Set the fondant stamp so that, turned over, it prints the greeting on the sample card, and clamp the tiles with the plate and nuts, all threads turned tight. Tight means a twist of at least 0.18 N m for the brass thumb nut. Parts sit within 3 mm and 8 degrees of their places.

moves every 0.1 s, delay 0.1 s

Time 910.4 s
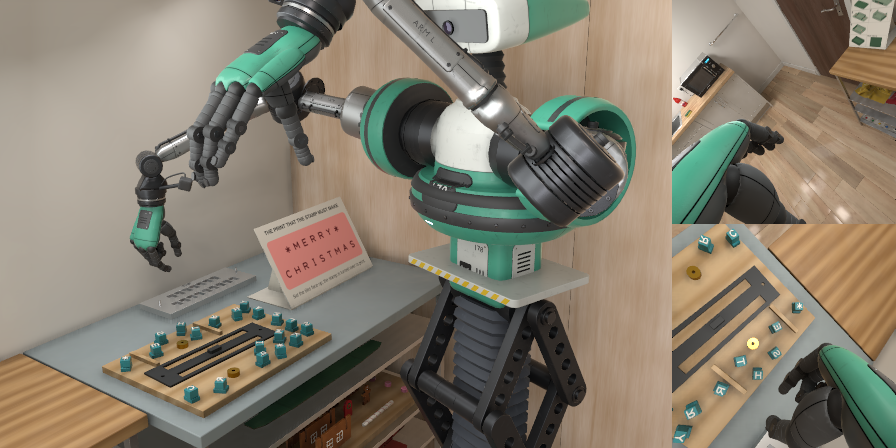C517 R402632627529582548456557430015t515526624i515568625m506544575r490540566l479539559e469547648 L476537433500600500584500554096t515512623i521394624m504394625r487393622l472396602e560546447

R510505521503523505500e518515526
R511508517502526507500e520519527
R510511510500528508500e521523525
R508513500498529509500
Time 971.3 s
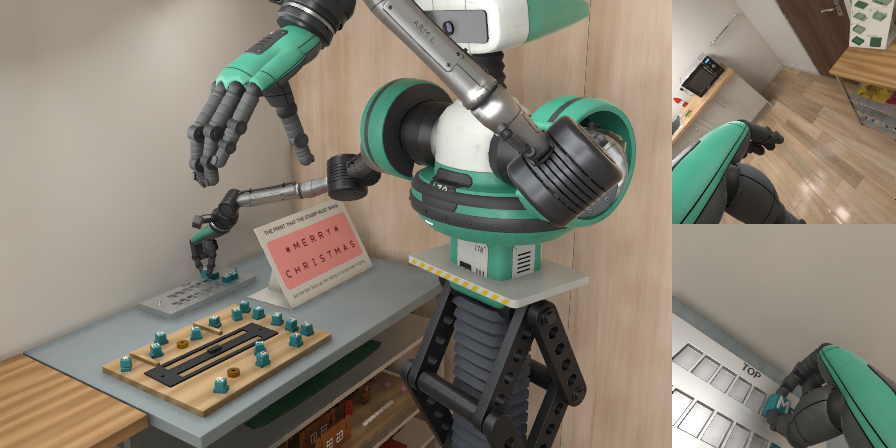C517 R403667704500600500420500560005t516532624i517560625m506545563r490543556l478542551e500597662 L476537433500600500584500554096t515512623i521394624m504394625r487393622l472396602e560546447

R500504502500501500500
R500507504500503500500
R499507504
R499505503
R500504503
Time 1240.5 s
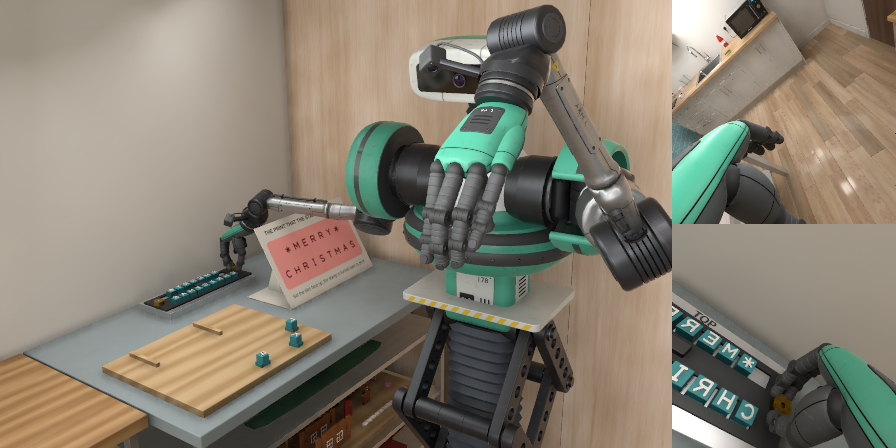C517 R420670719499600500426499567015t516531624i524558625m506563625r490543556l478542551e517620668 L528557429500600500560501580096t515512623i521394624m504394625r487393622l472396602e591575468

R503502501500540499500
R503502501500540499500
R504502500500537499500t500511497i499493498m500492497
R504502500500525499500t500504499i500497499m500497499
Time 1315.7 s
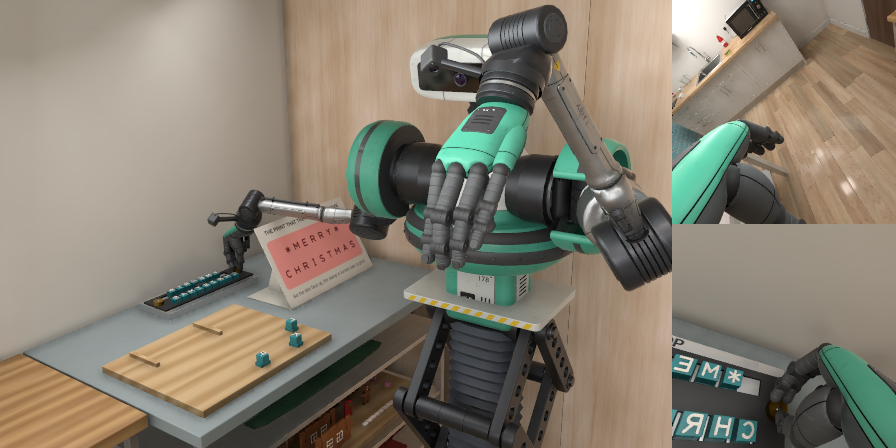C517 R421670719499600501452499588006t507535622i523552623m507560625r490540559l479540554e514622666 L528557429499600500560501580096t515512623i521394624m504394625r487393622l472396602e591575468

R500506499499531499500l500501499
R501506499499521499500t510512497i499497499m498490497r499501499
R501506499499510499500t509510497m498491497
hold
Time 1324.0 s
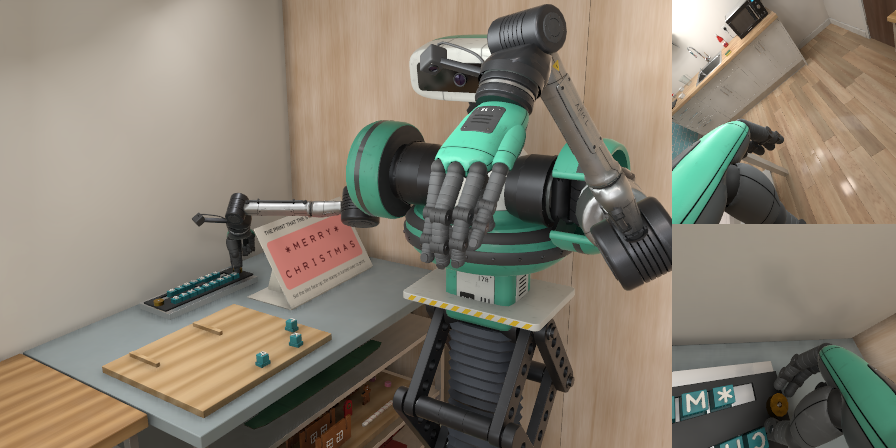C517 R422671719500600501485499599031t515523625i524569625m506569625r491540566l479539559e508616670 L528557429499600500560501580096t515512623i521394624m504394625r487393622l472396602e591575468

hold
Rt502498499
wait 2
R499500500499489500500t501499500e508507497
R498500500499475500500e516515493
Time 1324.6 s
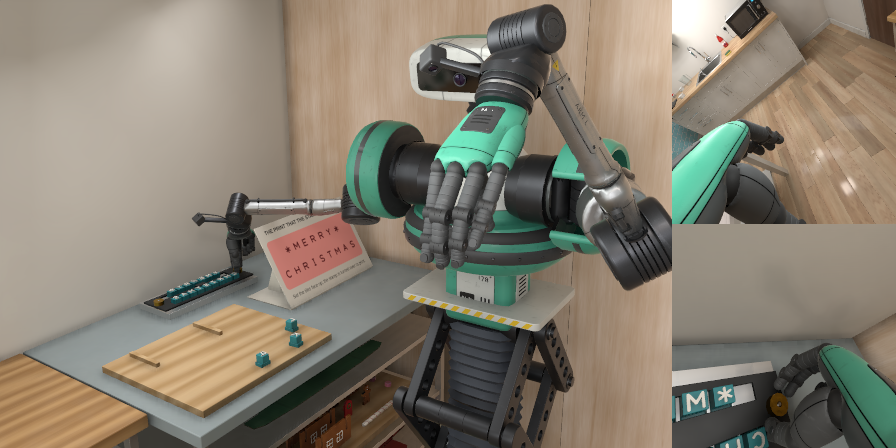C517 R422670718500600500485500599031t515523624i524569625m506569625r491540566l479539559e508615670 L528557429499600500560501580096t515512623i521394624m504394625r487393622l472396602e591575468

R499500500500466501500
R500500500500464501500t500501500e519510495
R501500501500464501500t499502500
R501500501500465501500t499501500i500499500m500498500e511502499
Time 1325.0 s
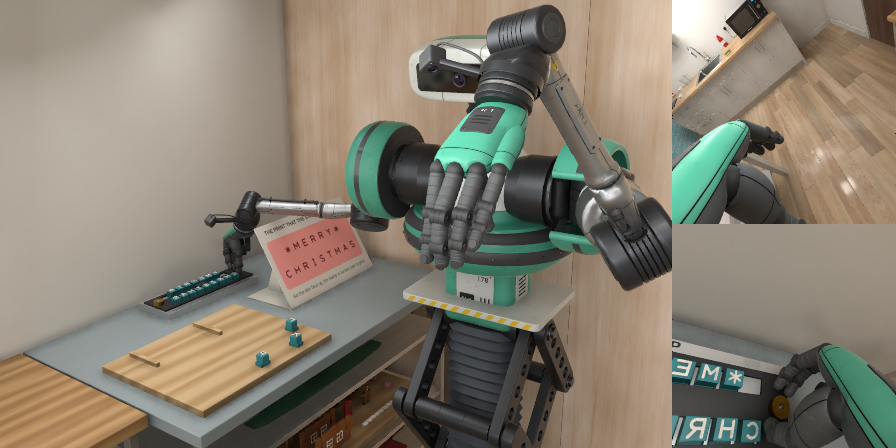C517 R421670718500600500447500585031t516523624i524569625m506569625r491540566l479539559e515619669 L528557429500600500560500580096t515512623i521394624m504394625r487393622l472396602e591575468

R501500503500465500500t499505500i500496500m500495500
R501500502500465500500i500496500m500495500e499502499
R501499503500475501500t500504500i500495500m500495500
Rt500499500i500495500m500495500
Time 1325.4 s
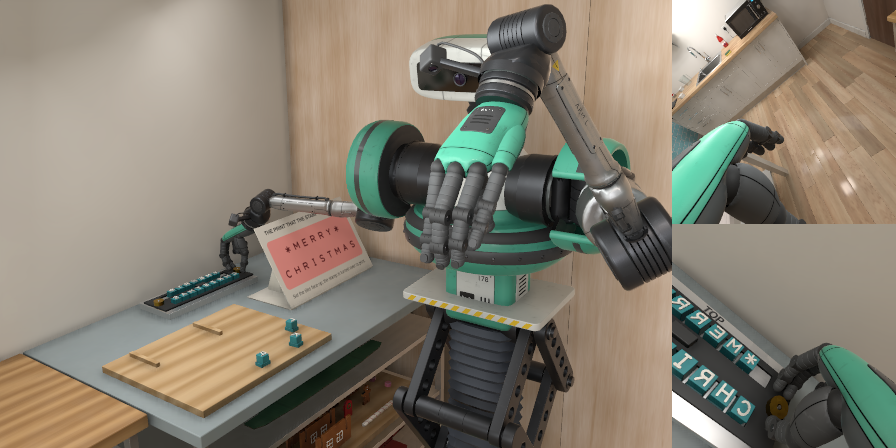C517 R421670719501600500413501550025t515526625i524566625m506565625r491540566l479539559e517619669 L528557429499600500560501580096t515512623i521394624m504394625r487393622l472396602e591575468

Ri500495500m500495500
R500500500500501500500i500495500m500495500
Rt500502500i500499500m500499500
Rt501512497i499496498m500496497r500500499
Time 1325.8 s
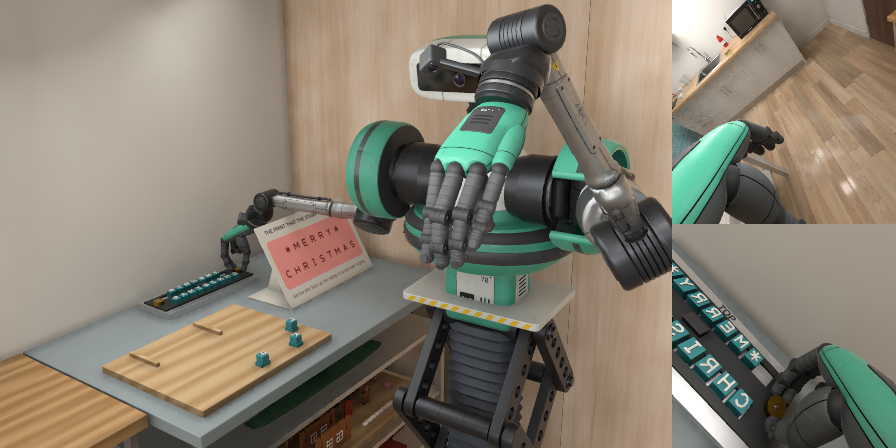C517 R421670719500600500409500541021t515524625i524561626m506560626r491540566l479539559e517620668 L528557429499600500560501580096t515512623i521394624m504394625r487393622l472396602e591575468

R501500500500501500500t502524493i498491496m499491495r500500497l500500498
R500500500500502500500t503532488i498485494m499486492l501500497
R499501499500512500500t503530489m499486493r500500497
R499502498500524500500i497484494r500500497l501501497e499510493
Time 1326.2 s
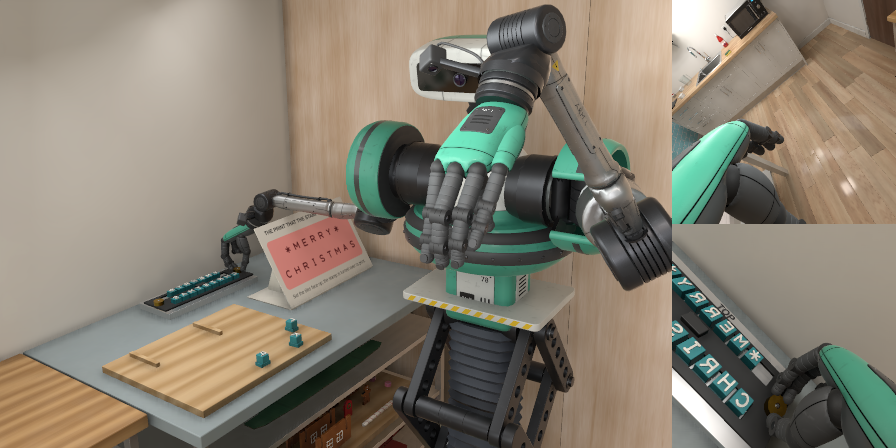C517 R422671719500600500410500543016t515528624i524561625m506559624r491540563l479539558e517620668 L528557429499600500560501580096t515512623i521394624m504394625r487393622l472396602e591575468

R499503498500533500500i497486495
R498503498500535499500r500500497l500500498
R498502498500536499500t510529489m500485493r499500497l500500498
R498502498500536499500
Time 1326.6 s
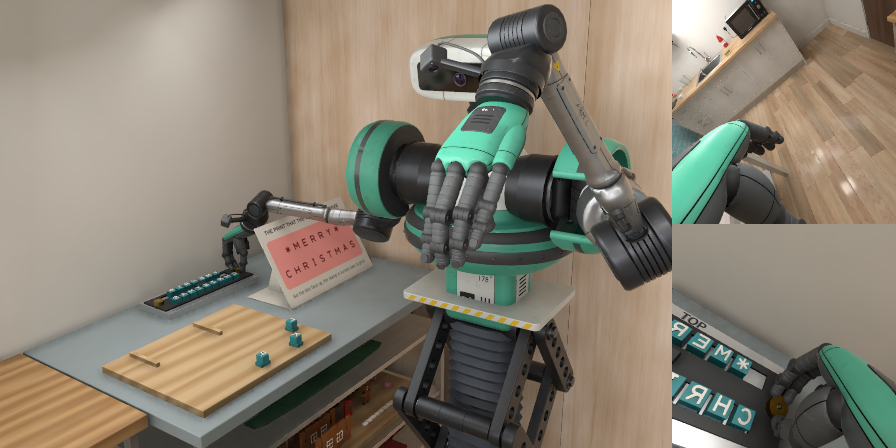C517 R421671719500600500432500574015t508529623i524558624m506560625r491540560l479540555e516624665 L528557429499600500560501580096t515512623i521394624m504394625r487393622l472396602e591575468

R499502498500536499500t516529489m499483492r500501498l500501498
R499503498500535499500
R499503498500526499500t513526491m497483492
Rt511524491i497491497m497481492r499501499l500501499
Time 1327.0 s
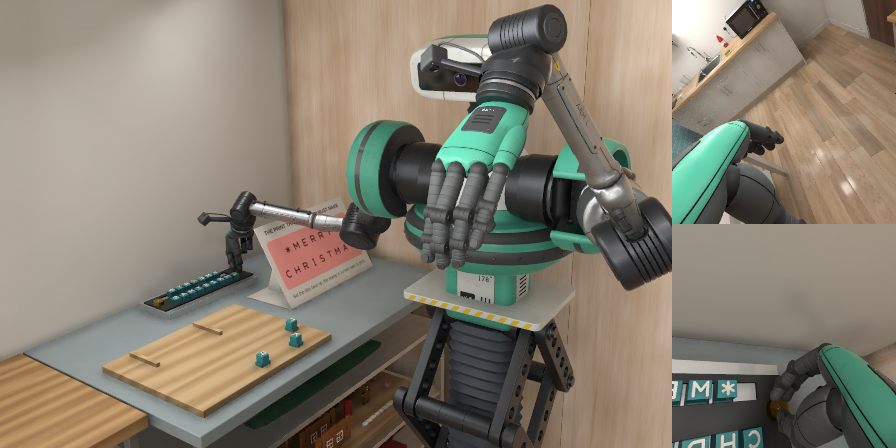C517 R421670719500600500474500597006t507536621i524553623m509562626r490541557l479540552e507627662 L528557429499600500560501580096t515512623i521394624m504394625r487393622l472396602e591575468

R500505498
hold
Rr500502499l500501499
Rt513521492m496482492r500501500l500501500
Rt511511497i500500499m497489495r500500503l500499501
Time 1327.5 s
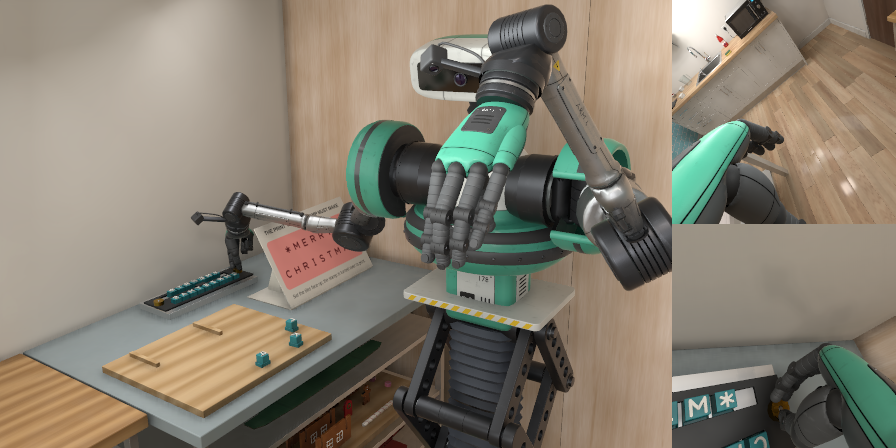C517 R421670719500600501485499599005t504537621i522553624m509562627r490542556l478542551e504627661 L528557429499600500560501580096t515512623i521394624m504394625r487393622l472396602e591575468

Rt508496501i501511501m498500497r500499504l501498505
Rt507488503i501512502m499506499r500498507
Rt508486503i501516502m499506498r500500504
Rt509484504m499505500r500500504l500500502
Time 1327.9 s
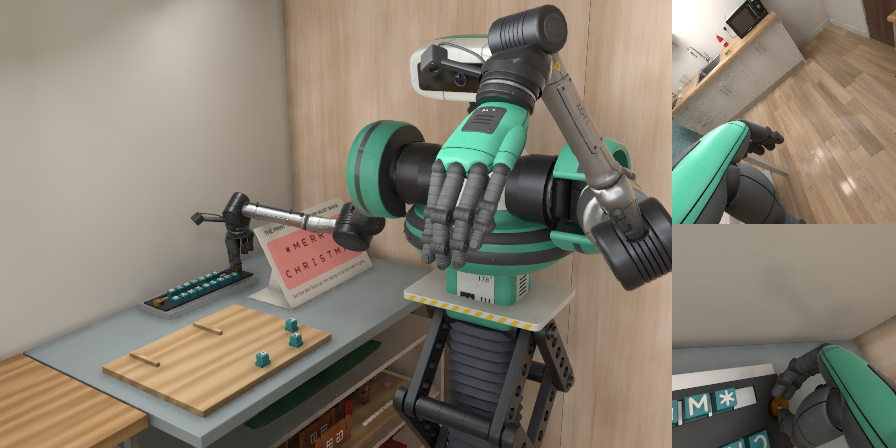C517 R421670719500600500485500599011t506537621i523561624m507565625r490541561l479540555e504627661 L528557429499600500560501580096t515512623i521394624m504394625r487393622l472396602e591575468

Rt511482504i500504500m499502500r500500502
Rt512483503r500500502l500500502
Rt505495501i500499500r500500502
R500500499l500500502
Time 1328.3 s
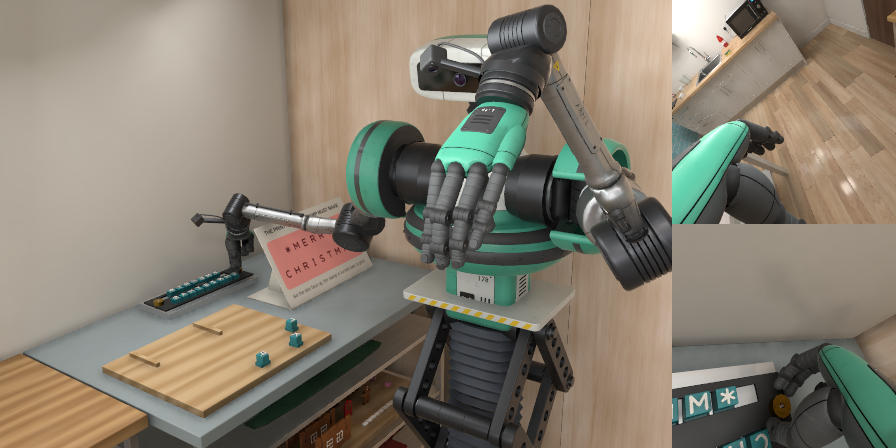C517 R421671719500600500485500599031t514524624i524569625m506570625r490541565l478540557e504627661 L528557429499600500560501580096t515512623i521394624m504394625r487393622l472396602e591575468

R500499498r500499501
Rt504497501l500499501
R499499499
hold
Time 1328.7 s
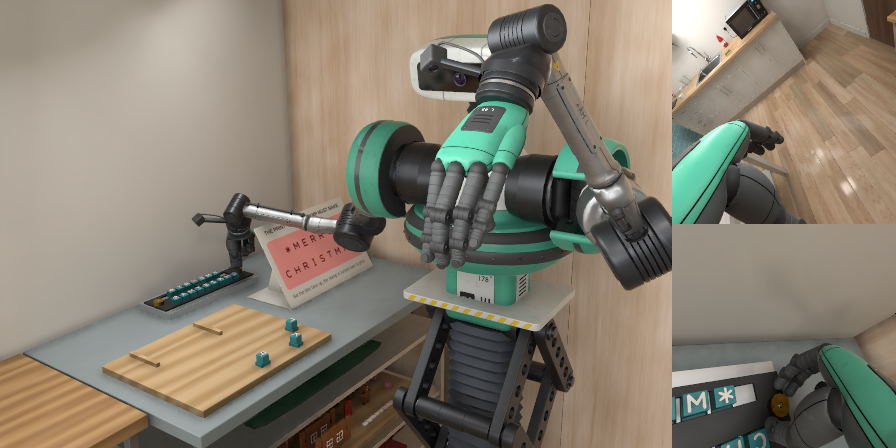C517 R422671719500600500485500599030t515524624i524569625m506570625r490540566l478539559e505627661 L528557429499600500560501580096t515512623i521394624m504394625r487393622l472396602e591575468

Rl501500500
hold
Rt503497500e503493506
Re505486513
Rt503498500e506480517
Re505479517
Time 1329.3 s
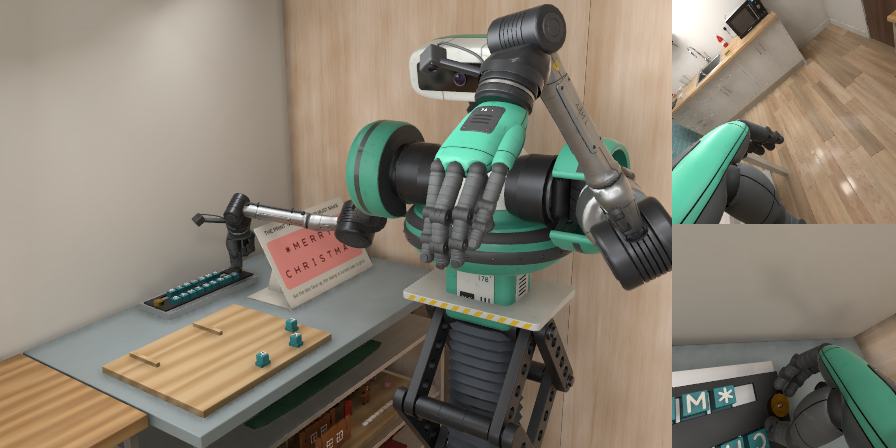C517 R422671719500600500485500599030t516524624i524569625m506570625r490540566l479539559e506625664 L528557429499600500560501580096t515512623i521394624m504394625r487393622l472396602e591575468

R499499500e504480514
Rt502498501
hold
hold
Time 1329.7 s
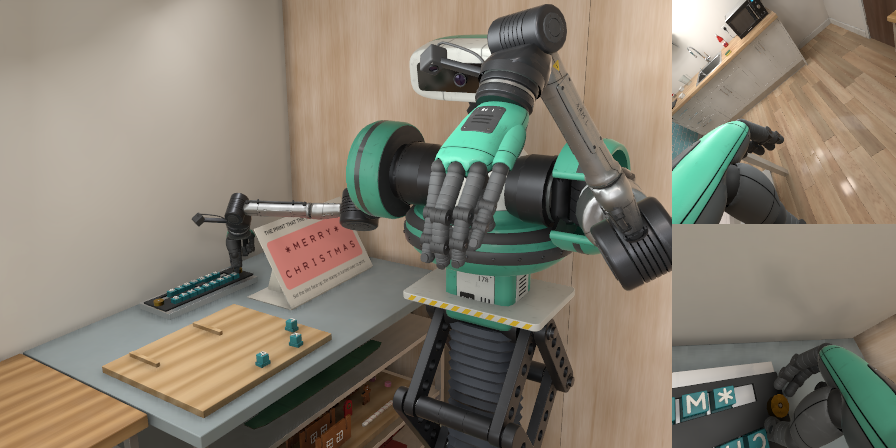C517 R421671719500600500485500599031t516524624i524569625m506570625r490540566l479539559e508618669 L528557429499600500560501580096t515512623i521394624m504394625r487393622l472396602e591575468

hold
R500499500500485500500e511504499
R499499500500470501500
R500499500500462501500e524507498
R501499501500462501500t499500499e519507497
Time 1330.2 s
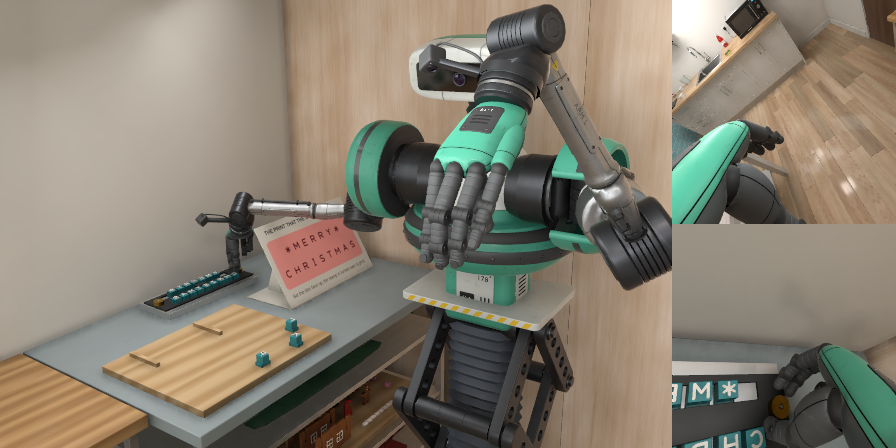C517 R421671718500600500466500594031t517523625i524569625m506570625r490540566l479539559e511619669 L528557429500600500560501580096t515512623i521394624m504394625r487393622l472396602e591575468

R501500501500462500500t498502499
R500500501500462500500e508501500
R500500501500462501500
R500500500499464501500
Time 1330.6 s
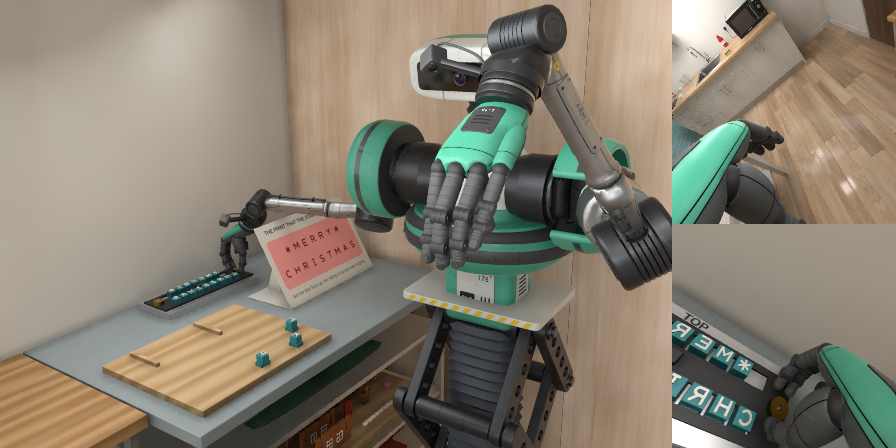C517 R421670719501600500423501564030t516524624i524569625m506570625r490540566l479539559e517619668 L528557429499600500560501580096t515512623i521394624m504394625r487393622l472396602e592575468

R500499501500476501500
hold
hold
Rt499501500
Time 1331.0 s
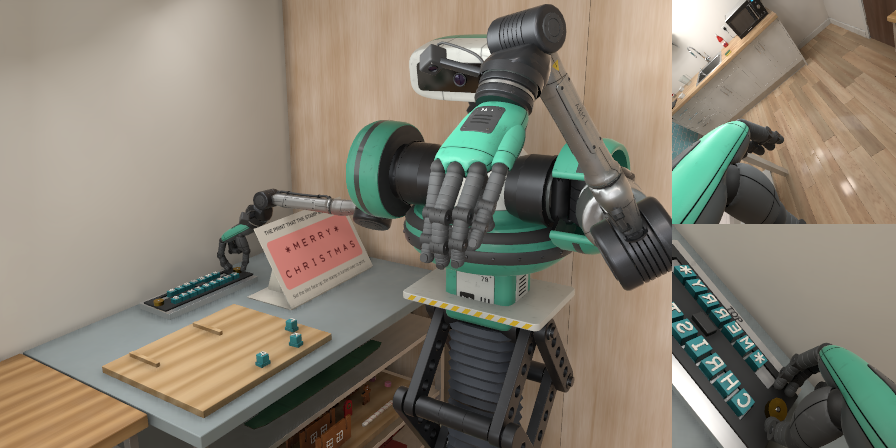C517 R421670719500600500406500534031t516524624i524569625m506570625r490540566l479539559e517618669 L528557429499600500560501580096t515512623i521394624m504394625r487393622l472396602e591575468

hold
R502500500t499500500i500496500m500495500
R504500501
R504500501500501500500i500496500m500495500
Ri500496500m500495500
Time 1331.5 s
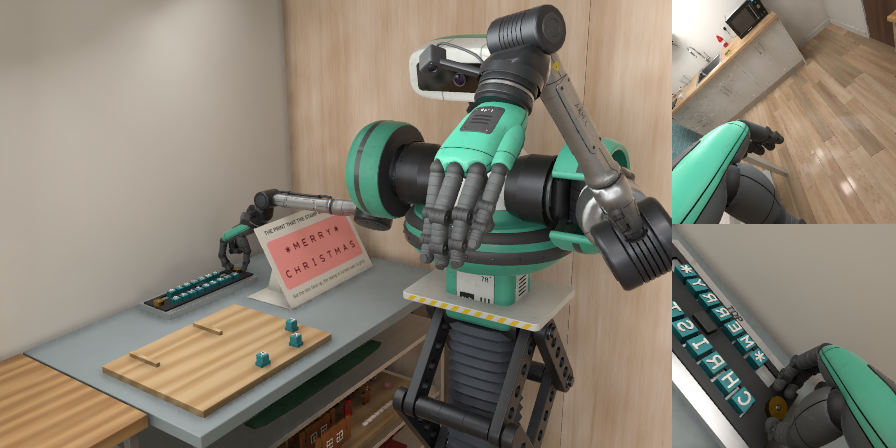C517 R422670719500600500406500534027t515524624i524566625m506566625r490540566l479539559e517618669 L528557429499600500560501580096t515512623i521394624m504394625r487393622l472396602e591575468

Ri500496500m500495500
R500500500500501500500i500495500m500498500
Ri500495500m500501500
Rt501504499i500499499m500498499
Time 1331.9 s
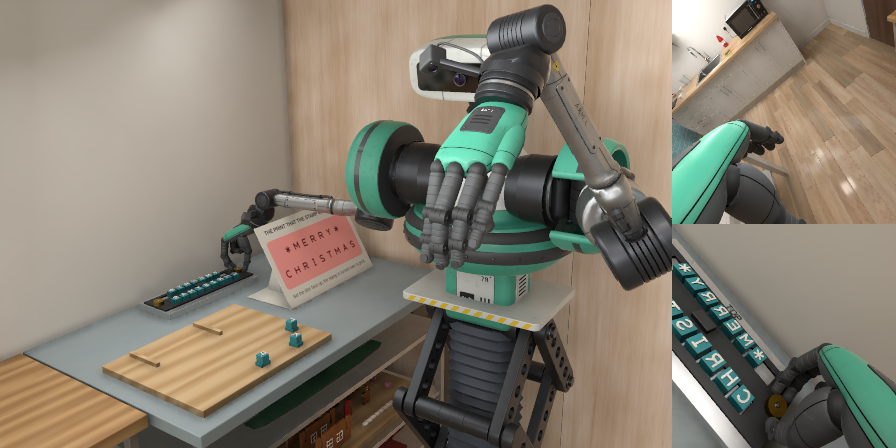C517 R422670719500600500407500536023t515524624i524562625m506562626r490540566l479539559e518618669 L528557429499600500560501580096t515512623i521394624m504394625r487393622l472396602e591575468

R501500500500501499500t501514497i499495498m500493497r500501498l500500499
Rt502524493i498490496m500488495r500500497l500500497
R501500499500508500500t503528490i497486495m499485493r500500497
R500502499500521500500t503526490r500500497l501500497
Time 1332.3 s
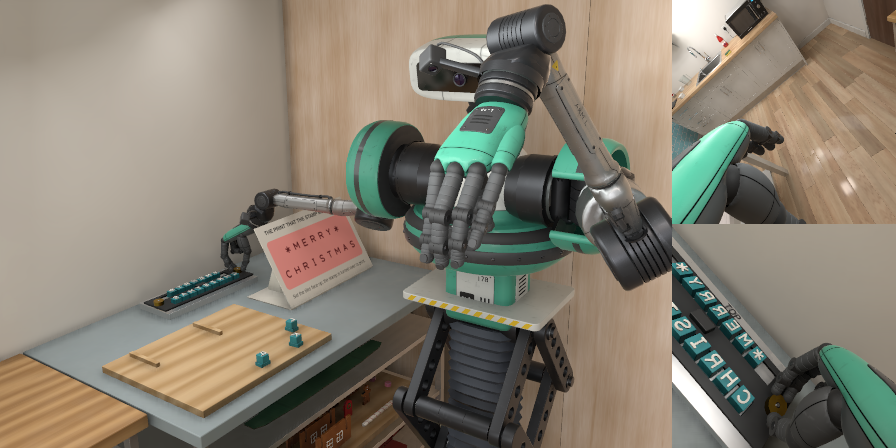C517 R422670719500600500407500537017t515529623i524561625m506561625r490540565l479539558e518618669 L528557429499600500560501580096t515512623i521394624m504394625r487393622l472396602e591575468

R500503498500532500500t503526490i497484494m500484493r500500497e500512492
R500505498500536500500i498488496r500500497l501501498
R500505498500529500500r500500497l500501498
R501506498500516499500t506521491l500500498
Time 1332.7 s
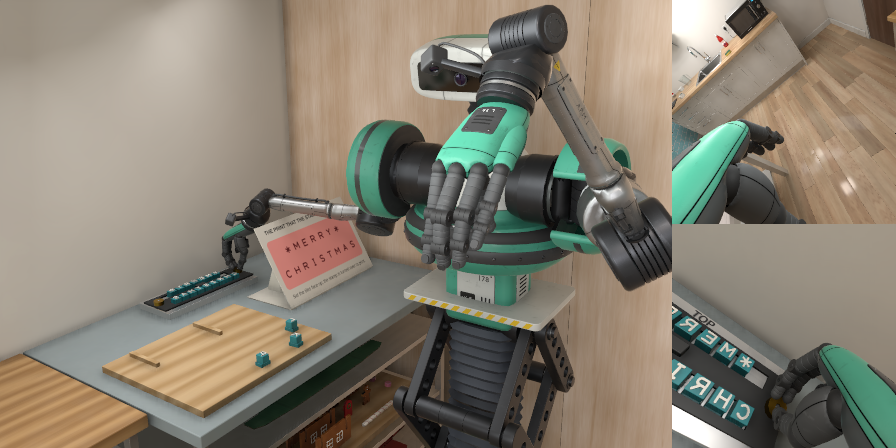C517 R422670719499600500426499567007t512536622i523556624m507561625r490540561l479540555e518621667 L528557429499600500560501580096t515512623i521394624m504394625r487393622l472396602e591575468

Rr500501497l500500498
hold
hold
R501507499498515499500r500501499l500501499
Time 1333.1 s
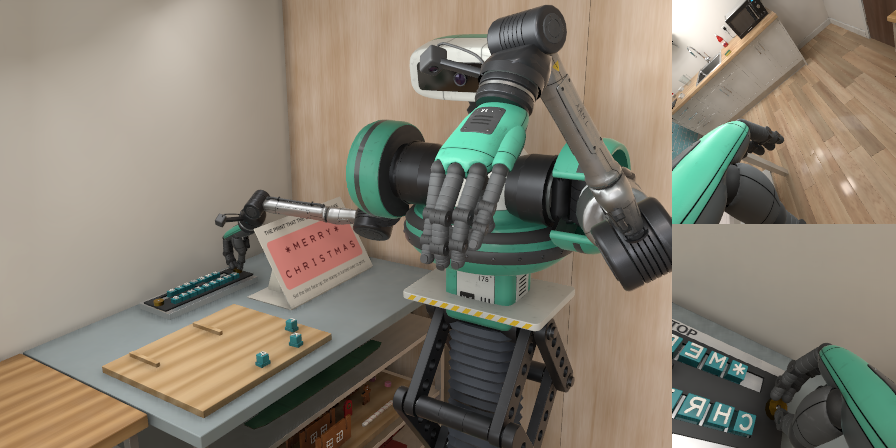C517 R421670719499600501436498577007t509536622i523555624m507561625r490541558l479540552e516623666 L528557429499600500560501580096t515512623i521394624m504394625r487393622l472396602e591575468

R501508499498528499500
R501508498499524499500
Rr499501499l500501499
R503507499499503498500
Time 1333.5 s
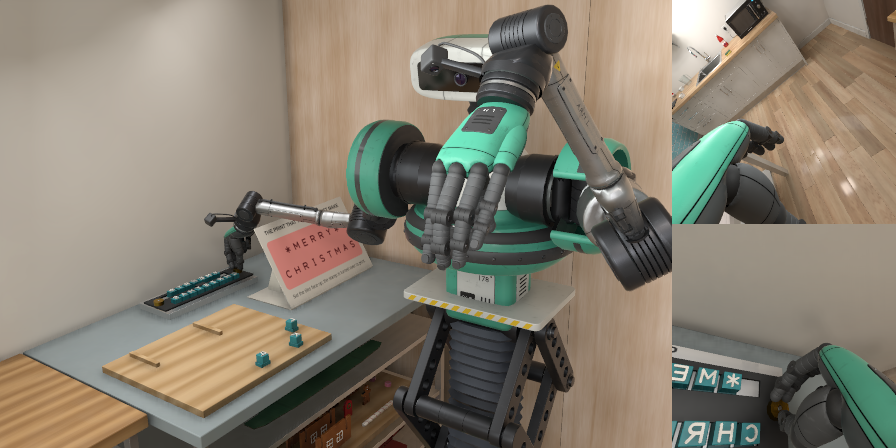C517 R421670719498600501457498590005t505536621i523553623m508561625r490542557l478541551e512625664 L528557429499600500560501580096t515512623i521394624m504394625r487393622l472396602e592575468

R503507499
hold
R503506499499500499500t513518494i499495498m498486494l500500501
R504503499499498499500t511507499i500503500m498495497r500498502l500500503
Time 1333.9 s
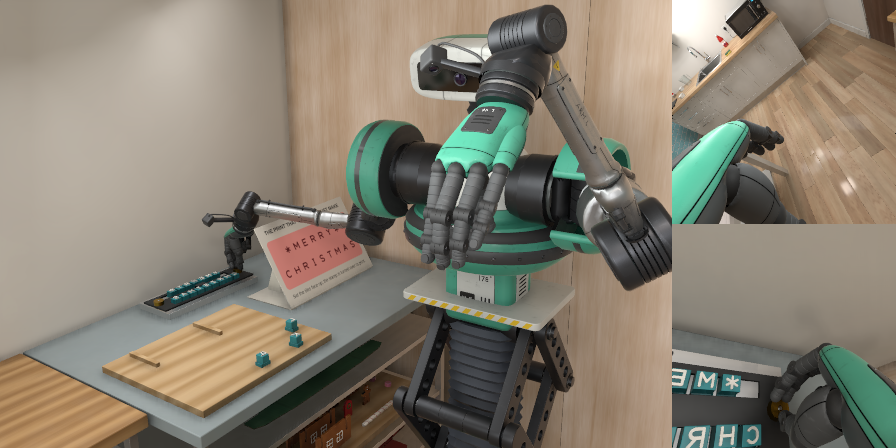C517 R421670719499600501458498591005t504536621i523553623m508561625r490542556l478542551e512625664 L528557429499600500560501580096t515512623i521394624m504394625r487393622l472396602e592575468

R504502499498497499500t508494502i500513502m499504499r500499505l501498506
Rt507488503i500513502m498508500r500499509l501498505
R502502500t508486503i501515502m499508501
Rt507484504i500507501l500500502
